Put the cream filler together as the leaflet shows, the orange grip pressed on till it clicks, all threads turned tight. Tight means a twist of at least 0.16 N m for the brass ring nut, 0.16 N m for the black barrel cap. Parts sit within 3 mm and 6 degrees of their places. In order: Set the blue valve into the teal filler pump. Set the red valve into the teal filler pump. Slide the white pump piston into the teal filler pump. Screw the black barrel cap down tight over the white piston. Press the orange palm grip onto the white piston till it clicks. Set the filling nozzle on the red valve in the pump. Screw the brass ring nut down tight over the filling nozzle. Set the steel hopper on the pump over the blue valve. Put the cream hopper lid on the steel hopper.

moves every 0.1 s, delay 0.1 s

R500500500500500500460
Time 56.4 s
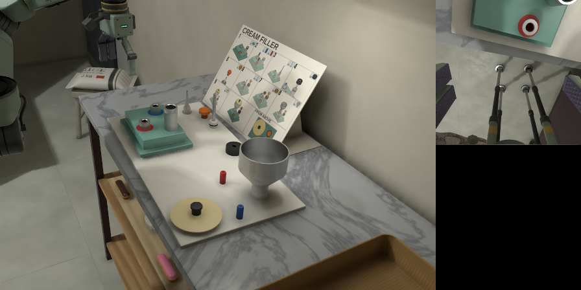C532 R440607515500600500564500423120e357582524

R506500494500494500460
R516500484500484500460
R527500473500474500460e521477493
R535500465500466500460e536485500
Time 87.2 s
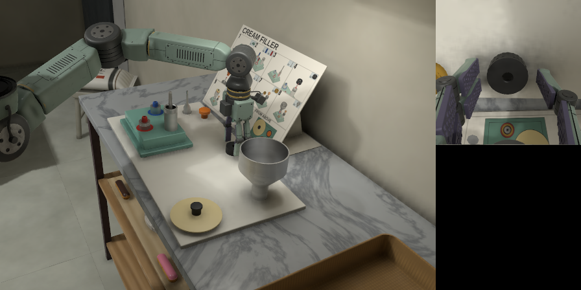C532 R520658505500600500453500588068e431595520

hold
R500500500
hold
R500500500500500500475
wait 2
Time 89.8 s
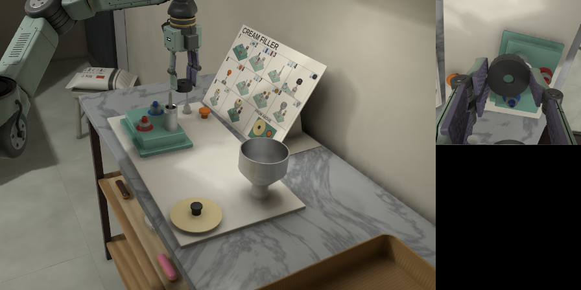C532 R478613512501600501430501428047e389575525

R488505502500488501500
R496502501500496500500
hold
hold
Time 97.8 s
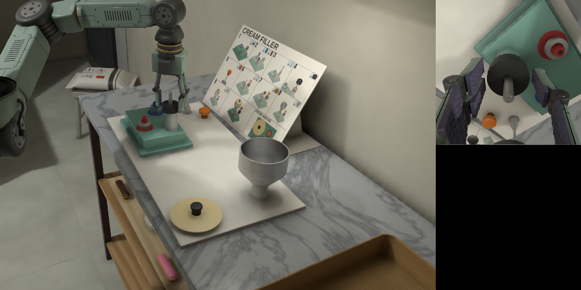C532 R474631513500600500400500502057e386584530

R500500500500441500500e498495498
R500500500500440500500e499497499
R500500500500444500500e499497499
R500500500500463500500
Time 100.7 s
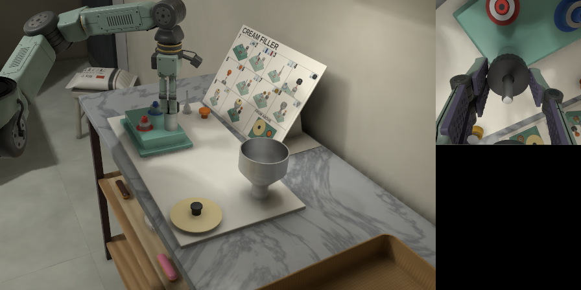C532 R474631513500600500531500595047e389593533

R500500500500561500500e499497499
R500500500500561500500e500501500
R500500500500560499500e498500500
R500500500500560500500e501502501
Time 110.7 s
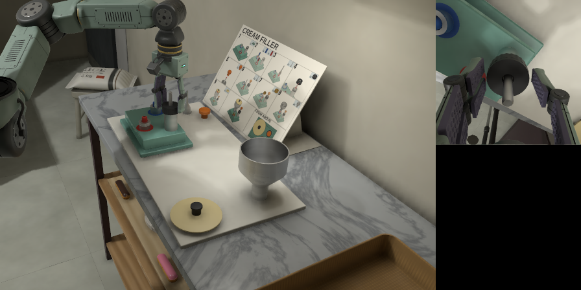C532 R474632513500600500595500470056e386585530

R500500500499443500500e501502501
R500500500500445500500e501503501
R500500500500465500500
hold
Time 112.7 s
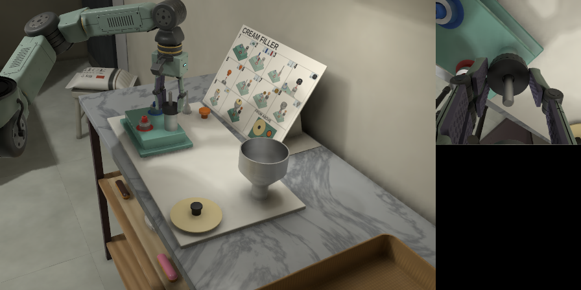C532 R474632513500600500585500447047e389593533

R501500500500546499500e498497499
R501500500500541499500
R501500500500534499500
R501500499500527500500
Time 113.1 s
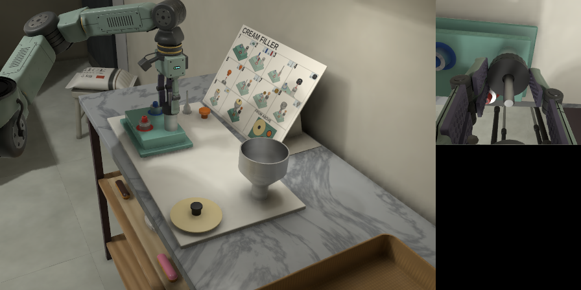C532 R474632513500600500540500409047e389594534

R501500499500517500500
R501500499500509499500
hold
hold
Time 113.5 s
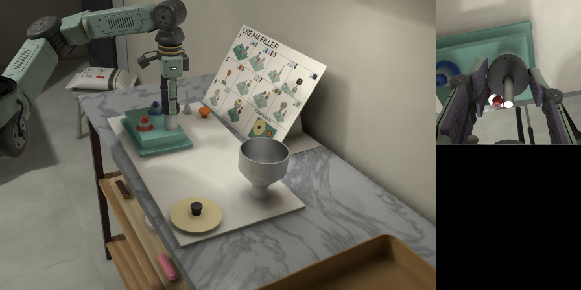C532 R474632513501600500526500403047e389596534

R499499499500501500517
hold
hold
R500497500500499501500
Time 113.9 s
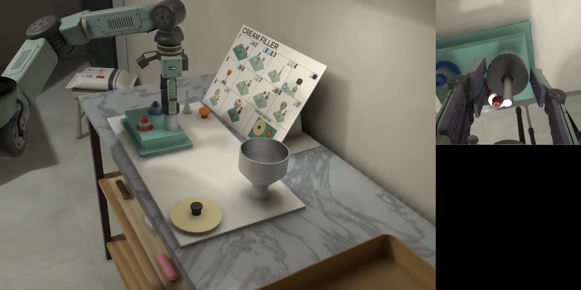C532 R474631513501600500525500403059e389596534

R500487501500492501500
R501475501500483500500
R504467507500474499500
R508468515500468500500
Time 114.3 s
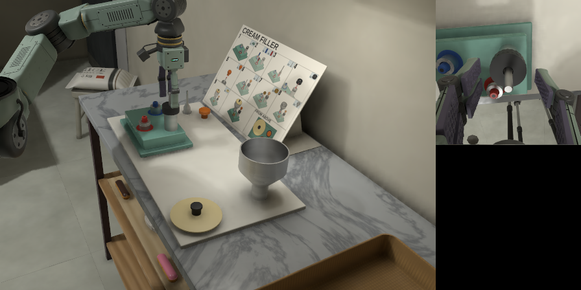C532 R474622514500600500547500412064e390589532

R516481529499466500500e509480491
R523495540499465500500
R526505546500465500500
R525509545501466500500
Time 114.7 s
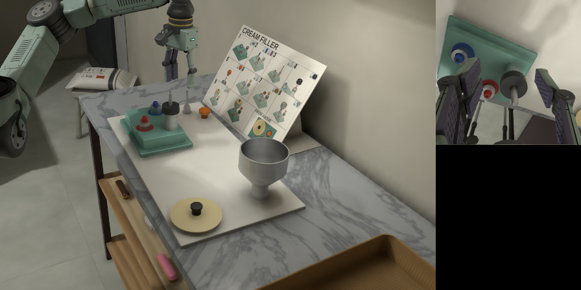C532 R482618529500600499583500445064e396584529

R525514546501465500500
R524519544501466500500
R522528540501466499500
R520536535501465499500
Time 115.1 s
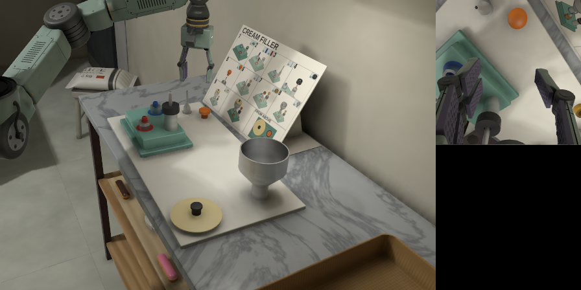C532 R492625547500600499600500491064e407587528

R515544527501465500500
R511548518501466500500
R506542510501473500500
R502531504501480499500
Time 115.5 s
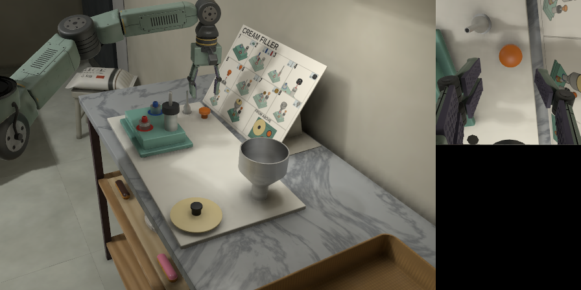C532 R497643555500600499593501538064e412595529

R500517500501489499500
hold
hold
R500500500
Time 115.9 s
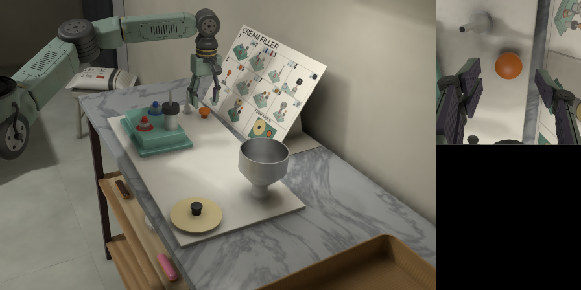C532 R497648555500600500588500547064e410596530

R500501500500500500492
R500507500
R500514500
R500518501
R500516501
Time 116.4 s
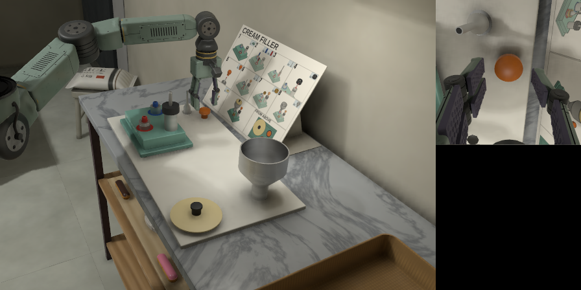C532 R497652555500600500588500547056e410598531

R500512500
R500509499
hold
R500501500
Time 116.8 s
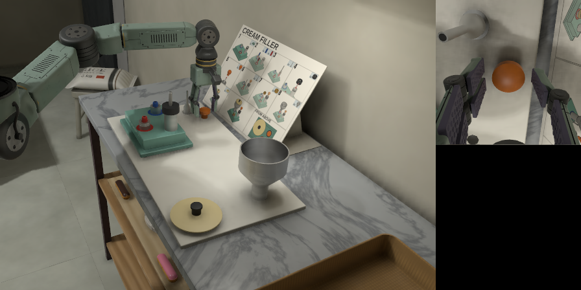C532 R497656555500600500588500547056e410600532

hold
hold
R500500500500500500470
hold
hold
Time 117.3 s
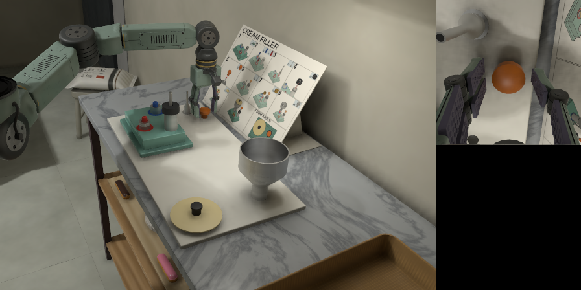C532 R497656555500600500588500547050e410600532

hold
hold
hold
hold
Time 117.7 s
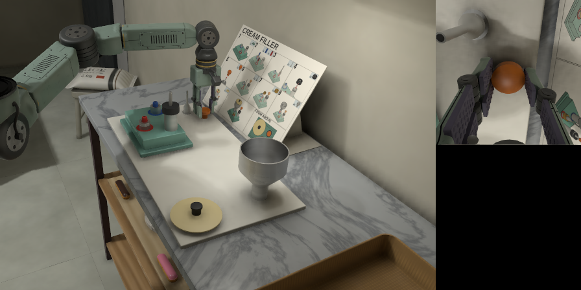C532 R497656555500600500588500547036e410600532

hold
R500498500
R500487500
R500473499
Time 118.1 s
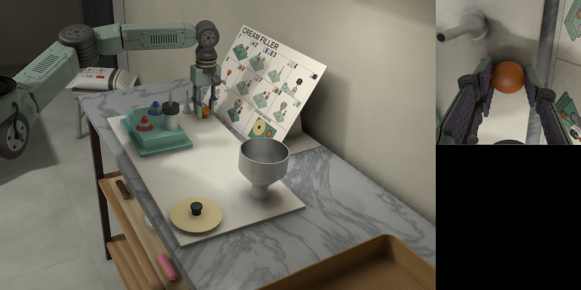C532 R497655555500600500588500547036e410599531

R499459497
R497452494
R494449490
R491451485
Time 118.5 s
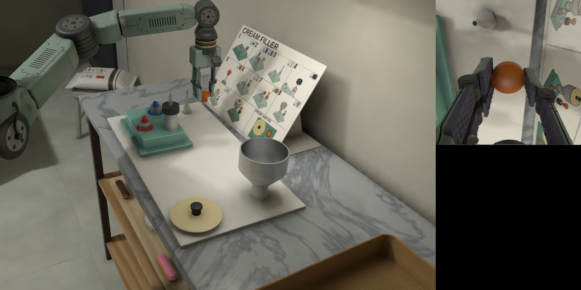C532 R496636553501600500588499547036e410591528

R488454479
R485459472
R481465466
R479471462
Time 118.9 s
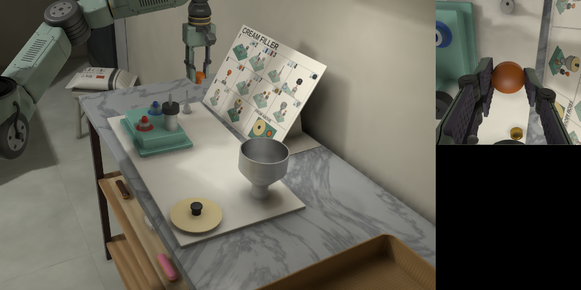C532 R490618542501600501588499547036e403581526

R476479459499500501500
R475485456e477496502
R475492455
R475497455
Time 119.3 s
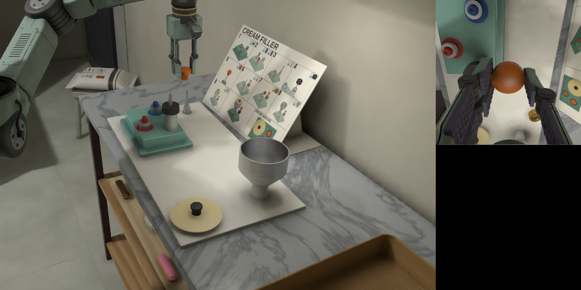C532 R480611524501600501588499547036e393577526

R480501464
R487504477
R494505490
hold
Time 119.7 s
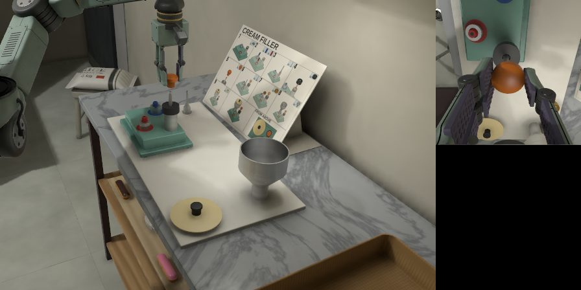C532 R474612513500600500588500547036e388576525

hold
hold
R500504500
R500508499501500500500
R500510500
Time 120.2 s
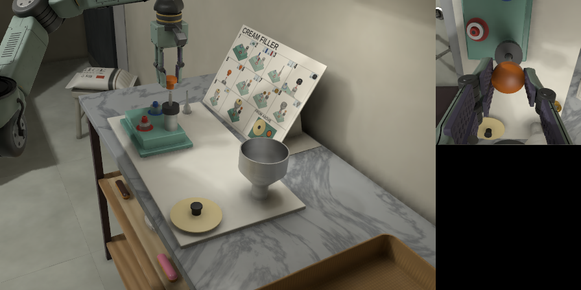C532 R474613513500600500588500547036e388576526

R500509500
R500509500
R500509500
R500510500
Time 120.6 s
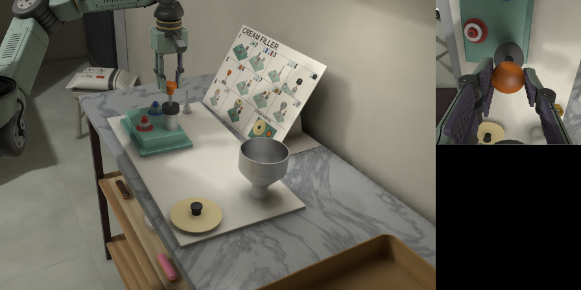C532 R474617513500600501588500547036e387578527

R500511500
R499512500
R500516501
R500516501
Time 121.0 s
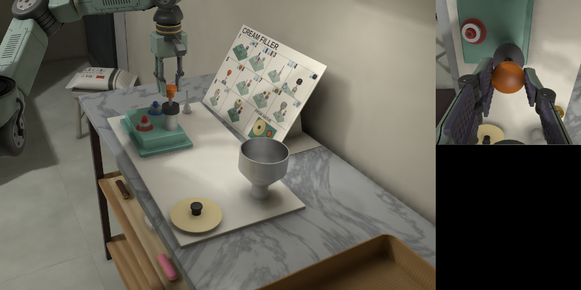C532 R473618513501600501588498547036e387579527

hold
hold
R500508501499500501517
R500501501
R500500500
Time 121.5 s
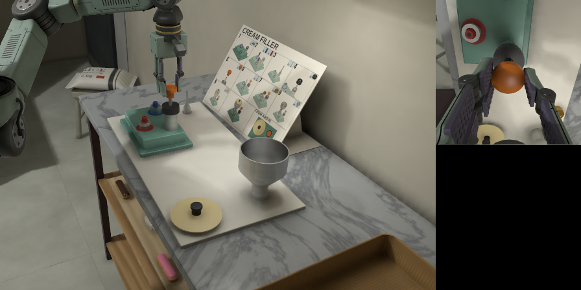C532 R474619513501600501588499547038e387579527

R499494499
R500483500
R501473505
R505473523
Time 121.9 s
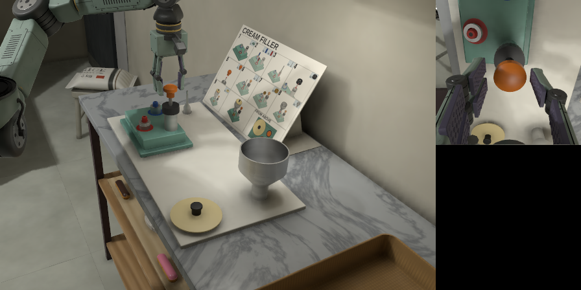C532 R474615513500600500588500547053e388577526

R508481542
R510493555
R510502557
R510508558
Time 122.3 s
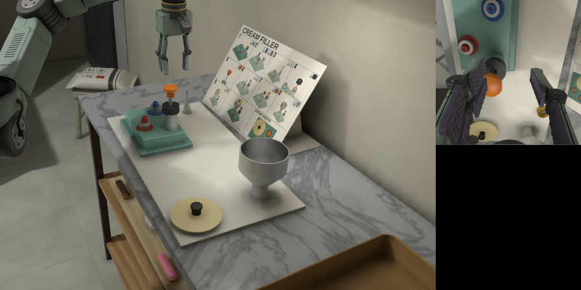C532 R477608531500600500588500547053e393578526

R510514556
R510524554
R509533549
R507544538
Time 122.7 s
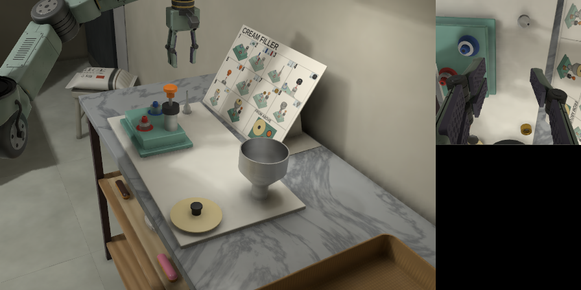C532 R480615554500600499588500547053e400585529

R505549526
R503546515
R501534506
R500518501
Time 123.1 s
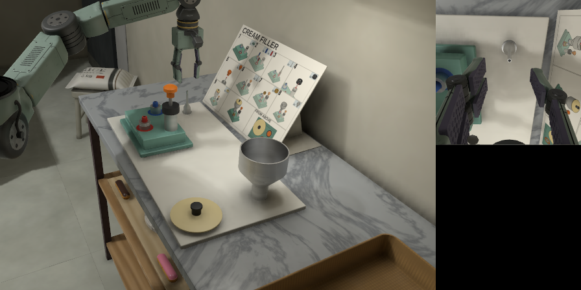C532 R482634563500600500588500547053e400594532

R500506500
R501500500500501500500
hold
hold
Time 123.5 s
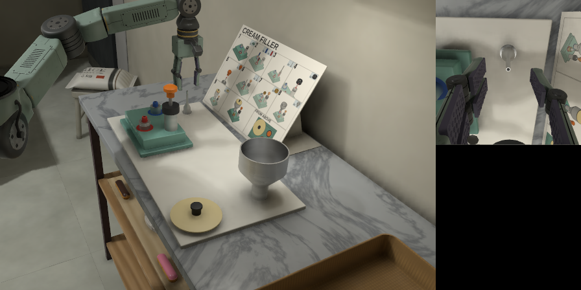C532 R482636563500600500589500546053e399595532

R500512500500500500495
R500524500
R500531500
R500531500
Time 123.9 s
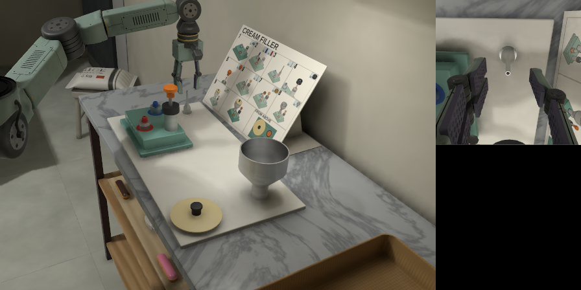C532 R482643563500600500589500546048e398598534

R500530500
R500529500
R500522500
R500515500
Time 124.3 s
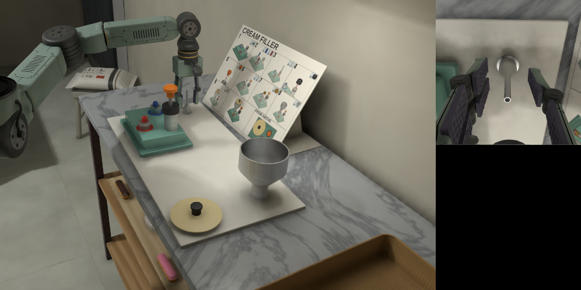C532 R482655563500600500589500546048e397604535

R500507500
hold
R500500500
hold
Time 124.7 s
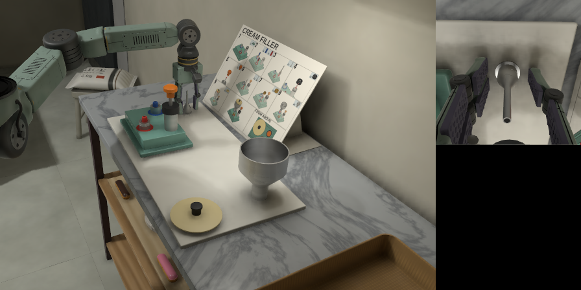C532 R482658563500600500589500546048e397605535

R500500500500500500471
hold
hold
hold
hold
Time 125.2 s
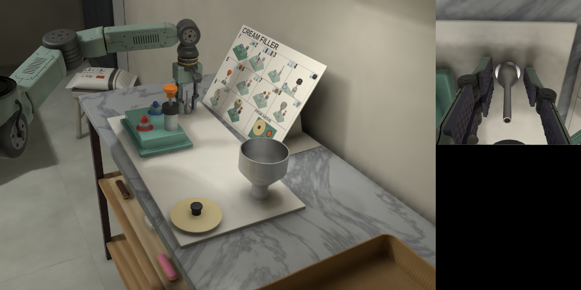C532 R482658563500600500589500546029e397605535

hold
hold
hold
R500498500500499500496
R500486499500497500500
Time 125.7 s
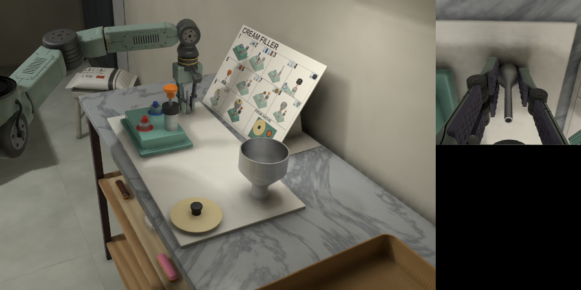C532 R482658563500600500588500547023e397605535

R498473496500496500500
R493461487500494500500
R487457477500492500500
R481462466499491500500
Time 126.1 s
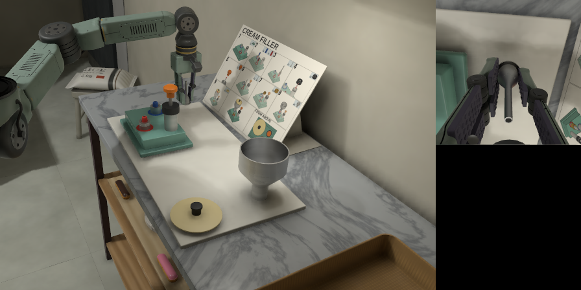C532 R480643558500600501584499554023e393597534

R477473460499492500500
R474481455499492501500e469481495
R473486452499491501500
R472490450499491501500
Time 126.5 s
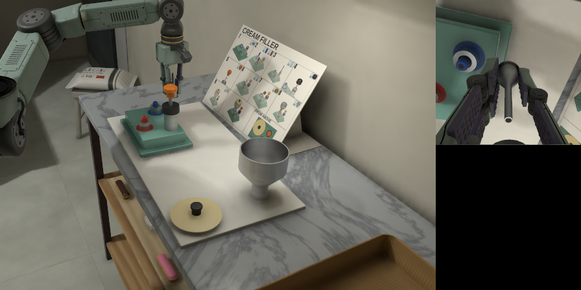C532 R470634540500600501577499564023e381589532

R473495451499491500500
R472497449499491500500
R474499453498492501500
R480503463498493501500e485502498
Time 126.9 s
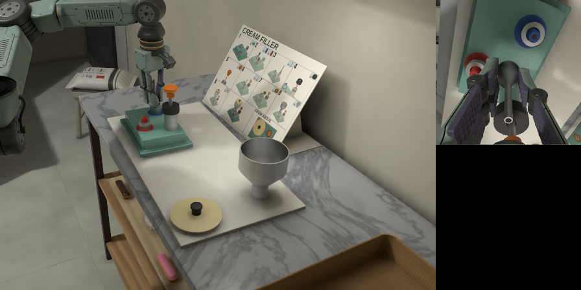C532 R458632519500600501568499573023e369584529

R487505476499495500500e493513504
R493505488499497500500e498513505
R498502496
hold
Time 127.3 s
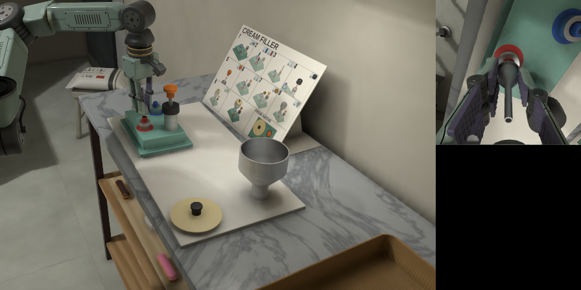C532 R455634512500600500564500577023e367588530

hold
R500504501501500500500
R501507501
R501509501
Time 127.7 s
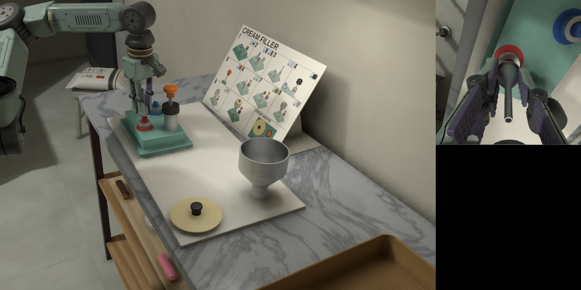C532 R455635513500600501564499577023e367588530

R501509500
R500509500
R500508500
R500506500
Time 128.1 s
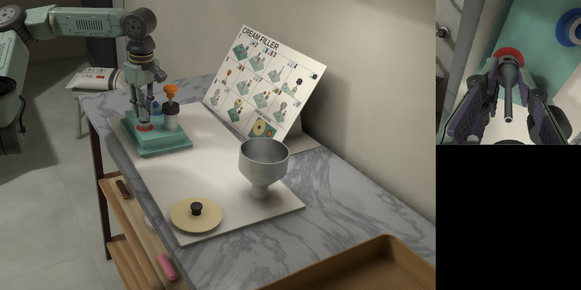C532 R455639513500600501564500577023e367590531

R500504500
R500502500
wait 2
R500501500500500500537
R500500500
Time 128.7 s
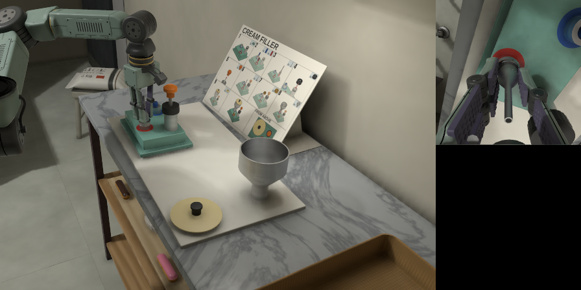C532 R455640513500600501564499577023e367590531

hold
R499497500
R499486500500496500500
R500472500500491500500
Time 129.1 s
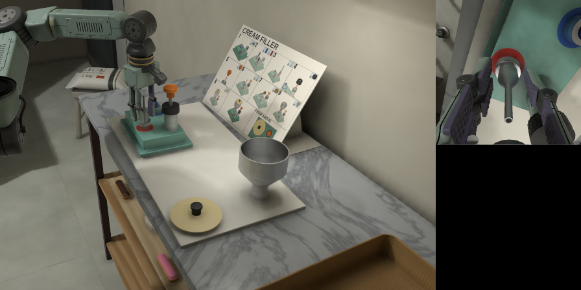C532 R455639513500600500564500577047e367589530

R501459500500486500500
R502452500500483500500
R512452501500482500500e517478492
R525457501500482500500e532485496
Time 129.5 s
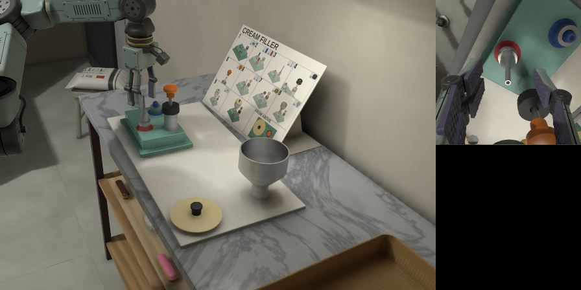C532 R456621513500600501546499589060e370579526

R539472501500482501500e544488497
R549485501500482501500e554497500
R555494500500482500500e557500498
R556500499500482500500e554498493
